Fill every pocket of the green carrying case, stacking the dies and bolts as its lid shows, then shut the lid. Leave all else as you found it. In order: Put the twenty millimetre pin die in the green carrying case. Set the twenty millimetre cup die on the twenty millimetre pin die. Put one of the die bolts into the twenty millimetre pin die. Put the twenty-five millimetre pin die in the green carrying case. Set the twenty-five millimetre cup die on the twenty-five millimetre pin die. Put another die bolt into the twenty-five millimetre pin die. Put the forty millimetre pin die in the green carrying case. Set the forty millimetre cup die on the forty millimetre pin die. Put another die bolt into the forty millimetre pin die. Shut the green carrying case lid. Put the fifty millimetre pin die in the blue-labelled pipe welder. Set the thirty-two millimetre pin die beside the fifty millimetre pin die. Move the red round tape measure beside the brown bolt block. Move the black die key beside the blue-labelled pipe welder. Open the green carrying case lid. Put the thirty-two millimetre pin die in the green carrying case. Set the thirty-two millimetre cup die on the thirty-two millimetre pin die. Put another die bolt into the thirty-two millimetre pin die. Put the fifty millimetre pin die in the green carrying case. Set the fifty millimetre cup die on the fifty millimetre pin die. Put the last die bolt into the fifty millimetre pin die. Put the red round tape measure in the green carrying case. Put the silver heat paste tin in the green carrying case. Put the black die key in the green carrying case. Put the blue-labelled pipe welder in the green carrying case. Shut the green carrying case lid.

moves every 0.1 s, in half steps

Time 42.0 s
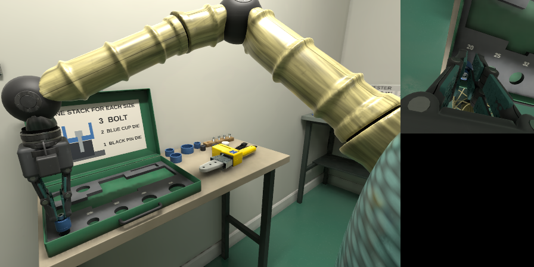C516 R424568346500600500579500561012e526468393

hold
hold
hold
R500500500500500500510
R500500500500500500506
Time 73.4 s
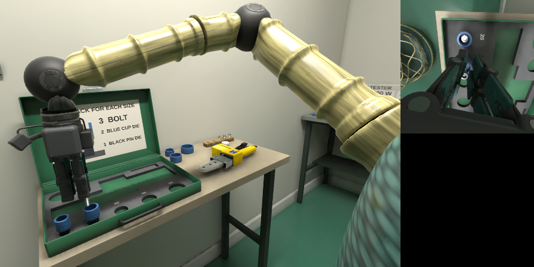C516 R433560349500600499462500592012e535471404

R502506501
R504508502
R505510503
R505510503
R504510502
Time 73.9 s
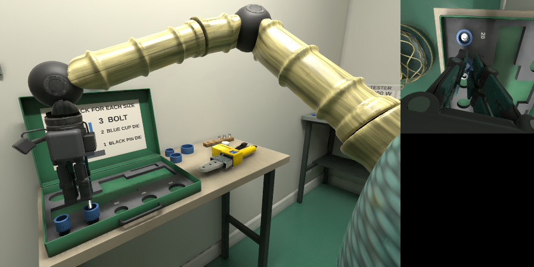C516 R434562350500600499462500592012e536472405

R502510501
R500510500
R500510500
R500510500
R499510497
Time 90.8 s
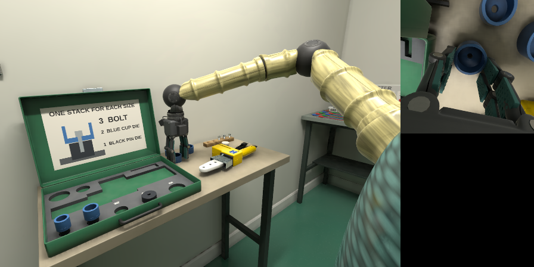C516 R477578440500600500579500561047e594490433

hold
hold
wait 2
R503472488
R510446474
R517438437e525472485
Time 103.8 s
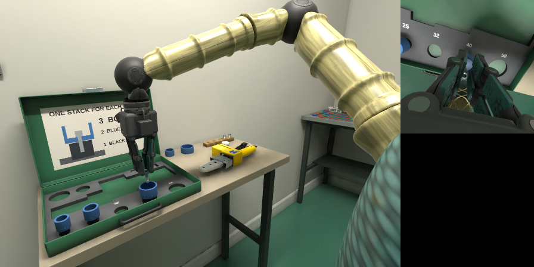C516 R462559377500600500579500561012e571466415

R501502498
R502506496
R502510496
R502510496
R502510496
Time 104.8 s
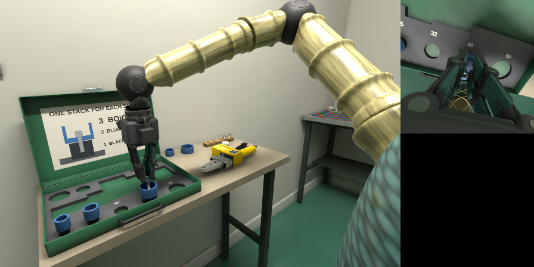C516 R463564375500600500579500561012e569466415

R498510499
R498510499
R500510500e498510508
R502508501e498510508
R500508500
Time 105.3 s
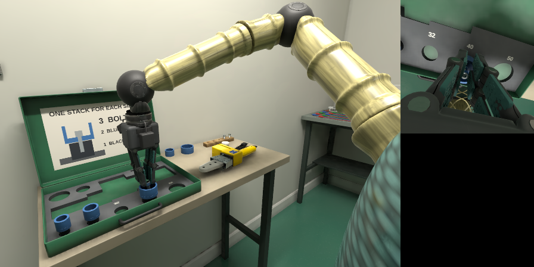C516 R463566376500600500579500561012e569468416

hold
R501502498
hold
hold
R498498499500500500510
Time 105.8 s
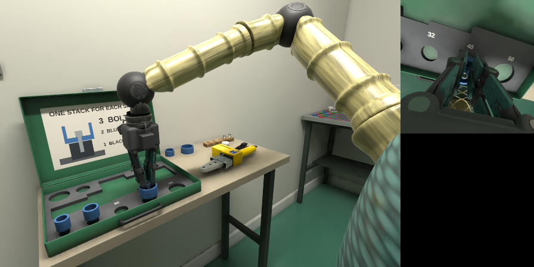C516 R463567376500600500579500561012e568468416

R498498499500500500506
R501500498
hold
hold
hold
R500490500
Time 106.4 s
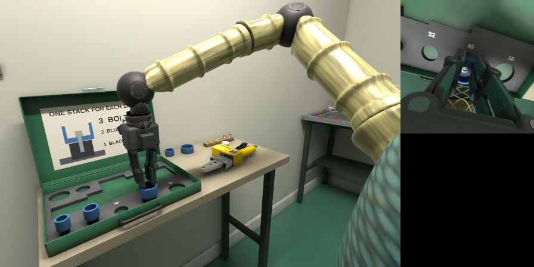C516 R463567375500600500579500561018e568468416

R500476500500498500500
R500456500500494500500
R497436501501488498504e516488494
R493412505501482498500e517488493
R489398510501476498503e514484489
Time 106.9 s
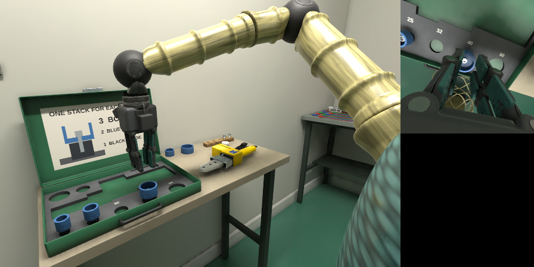C516 R462552376501600500574499568022e572465415

R483392516503470499500e506484487
R476392522504464497504e496486489
R468398529504460497500e483492489
R458404537504456497504e474496490
R449414546505450498500e462502491
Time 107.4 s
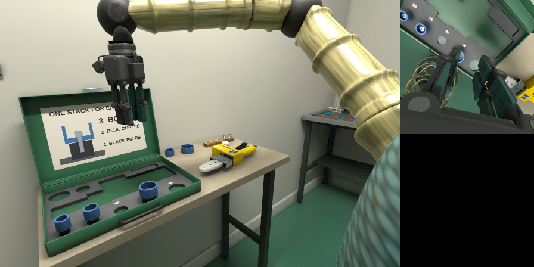C516 R455524383502600503546497589033e570462412

R441422554505446498505e452506493
R433436561507442499500e444512493
R428448567507438499505e439516493
R423460572509436500500e434522495
R418468574508434502506e432526494
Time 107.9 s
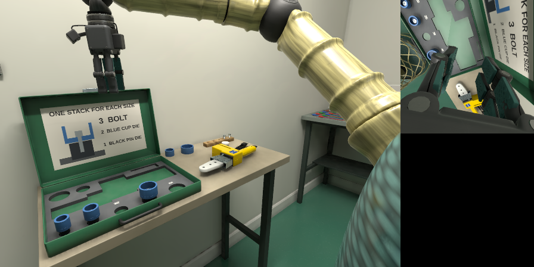C516 R437506400500600508492492599043e555466410

R417480575507432503500e432530494
R420488573507434503500e436532496
R433496561507446503503e444530495
R450500545507460503500e458524495
R471500524505478503500e479514497
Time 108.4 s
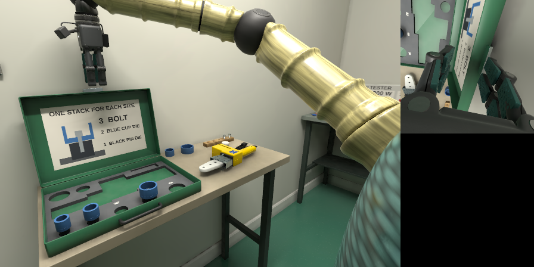C516 R418502418493599510442488581052e539474408

R489500508e494502499
R498500499502498501500
hold
hold
R496520503
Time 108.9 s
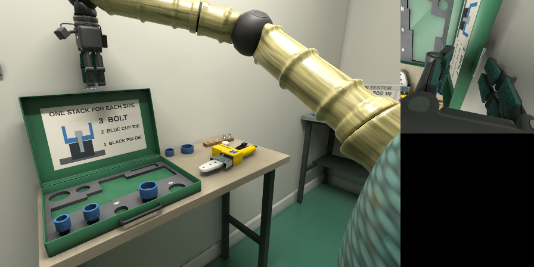C516 R417503419492599511439486578052e538474408

R495540506
R495548506
R499542502499500502496
R517520479498500499500e517508515
R533498458496500498500
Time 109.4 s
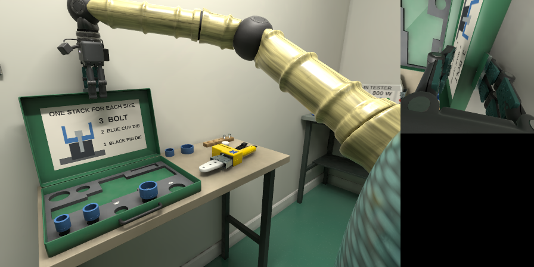C516 R417512418492599510439487578049e540477412

R545490439495500496500
R552488430494500495500e537484507
R554492426492500494500e538488509
R554498429492500494486e536488508
R554504430492500494500e533492509
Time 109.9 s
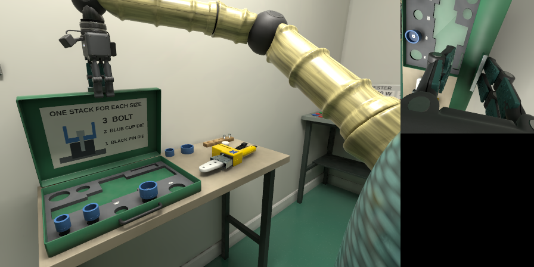C516 R431510400495600506439493579048e551473414

R551512431492500494479e531496509
R550522433e533496509
R547532434500500500500e535496510
R548536437505500503500e535496510
R547542440508500506500
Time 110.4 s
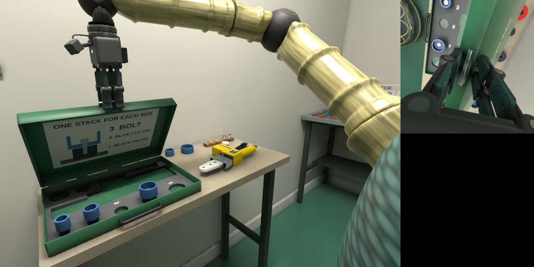C516 R445517382497600505439494579027e561471416

R543548443513500511500
R540552444519500516500e534486499
R537556447524500518500e529486496
R534560452524500518500e521482493
R532564458526500519500e512480488
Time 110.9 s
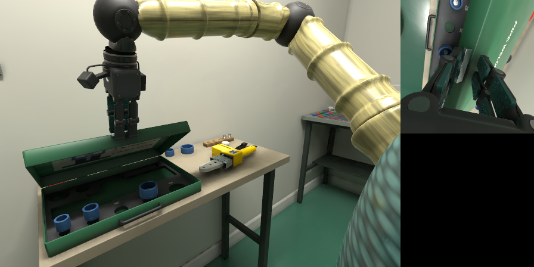C516 R456533367482595524442470576028e569467416

R530568461528500520500e502478483
R526572464527500522500e488478479
R523574467527500522500e472478475
R518574471526500519500e458482473
R515570478524500518500e448488470
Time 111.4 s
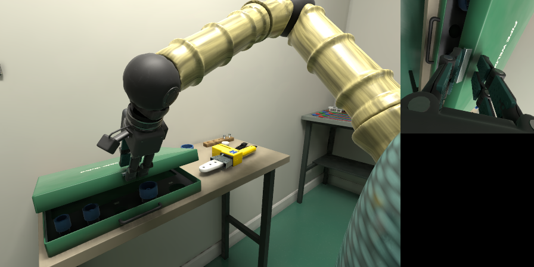C516 R463553358463580547451440563028e563461409

R510556485519500516500e450494476
R507540490513500511497e458498482
R505528494510500507500e467500486
R502522496508500506500
R501516498505500503500
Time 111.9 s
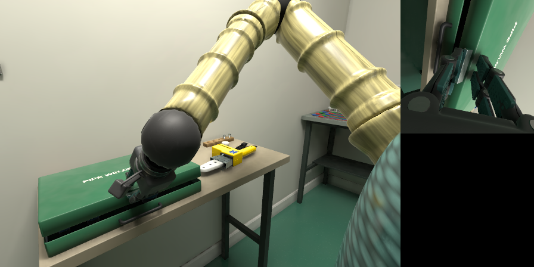C516 R465564355455569557458427554026e552460404

R501510498504500502500
R500508500
R500506500502500501500
R500504500504502502500
R500506500504502502500
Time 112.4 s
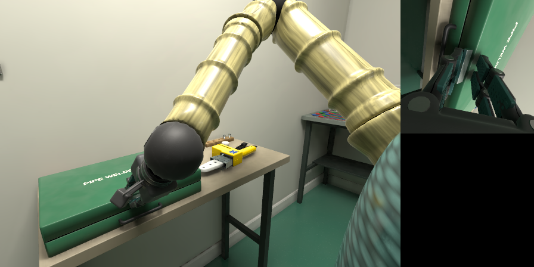C516 R466566355454567559459425553026e549461403

R501510498504500502500
R501510498503500504500
hold
R500502500
hold
hold
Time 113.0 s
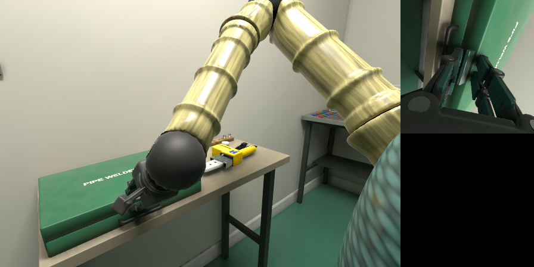C516 R466568355453564561461423551025e547461401

R507492490
R517480479
R519472474e511484490
R515472478498502499503e514486494
R499462502493512497500e527488500
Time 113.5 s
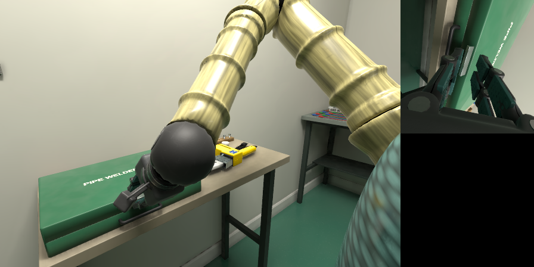C516 R469563350454565561461424552025e549457399

R482448529485528495508e535492510
R462446560476544495500e531508524
R447458581467556495513e518522531
R440470591463562498500e504532533
R440476593466564501504e495538533
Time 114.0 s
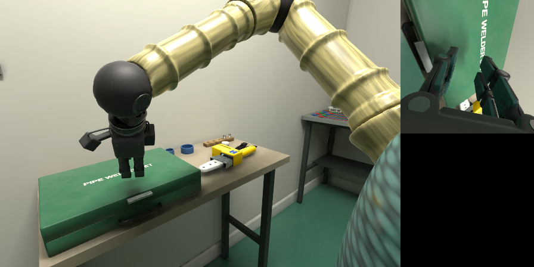C516 R458551367482581556487442580038e555461406

R438484592467562508500e491540531
R438488592467562513505e491540531
R438490592470562517500e491540529
R438492592473562520505e491538527
R436494591474562525500e492536525
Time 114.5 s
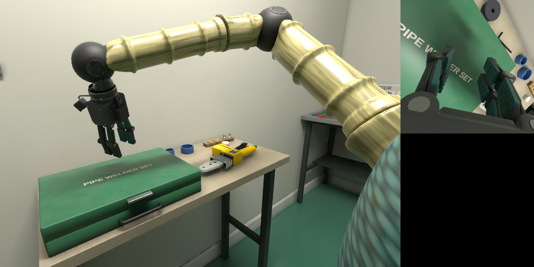C516 R441547392500594533544471585053e553472414

R436496591477562529504e493534523
R436498591483562532500e493532519
R437498589487560531503e493528514
R446498576491552529500e493522510
R459498558495540524500e495512506
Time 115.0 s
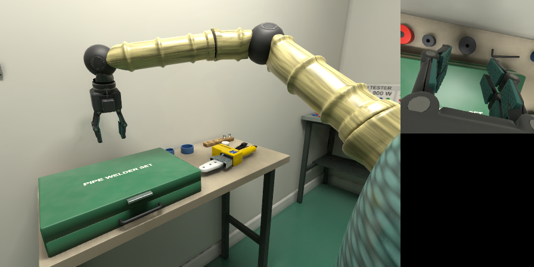C516 R424547417489598519588501548060e550480419

R477498529500522513500e498504504
R492498507
R497500496
hold
hold
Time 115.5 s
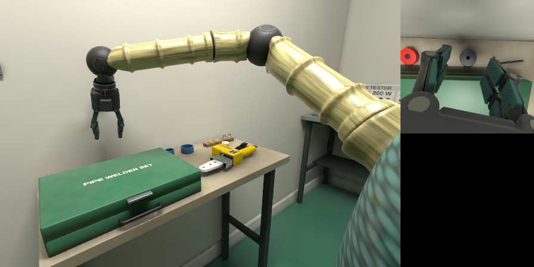C516 R421547421485597520592506539060e549481419

hold
hold
R501498498
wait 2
R499500497
hold
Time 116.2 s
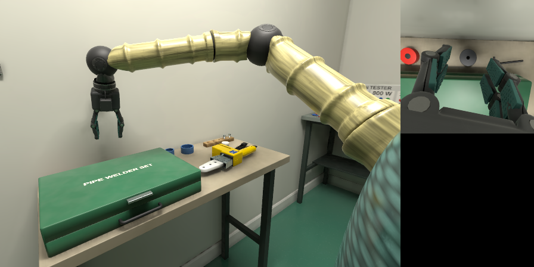C516 R421547421485597520592506539060e550481419

R499512502496496498503
R498534508490486493500
R497560510485478486504e478548518
R499580506481472480500e468564520
R499580502481474480500
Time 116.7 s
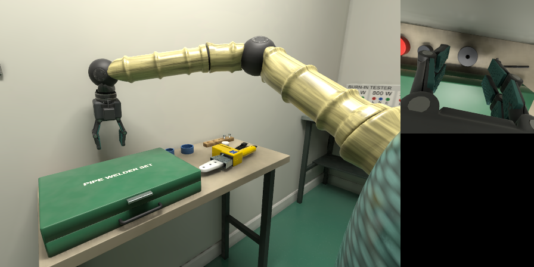C516 R421558422492599508585502552065e545490422

R500564500485480484500
R501538498491486491500
R501514498
R501502498
hold
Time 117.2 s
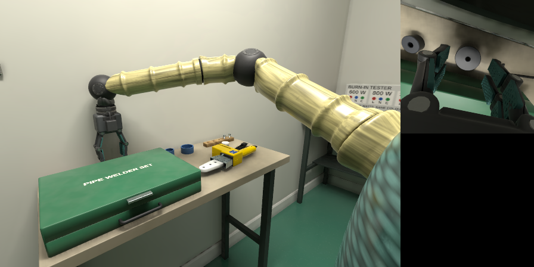C516 R421568422500600500579500561065e541496423

hold
R500524500
R500546500e494522508
R500550500e494524508
R500538500e495518506
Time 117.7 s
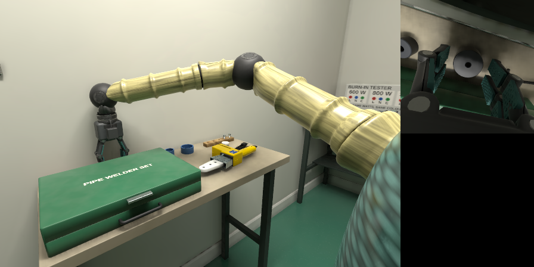C516 R421576422500600500579500561065e540500424

R501518498e496508503
R500504500e497504501
hold
R500500500500500500460
R500500500500500500460
